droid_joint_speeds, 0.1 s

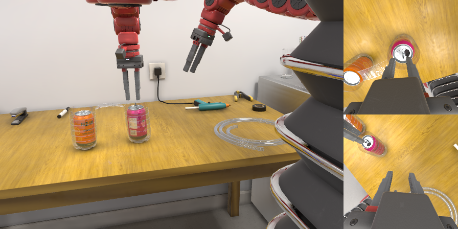R joints 26 26 -25 7 10 -32 -16, 704 44 238, 12 39 -91, 67 -71 -22, 36. L joints 53 31 -29 -1 3 -29 -11, 669 256 162, 0 0 -100, -30 -96 0, 24. Torso joints 701. Camera -276 307 391, 94 -18 -30, -20 -98 -3

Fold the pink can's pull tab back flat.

[0.00, 0.00, 0.00, 0.01, 0.00, 0.00, -0.01, 0.55, -0.13, -0.01, 0.06, 0.00, -0.02, 0.00, 0.00, 0.70, 0.000]
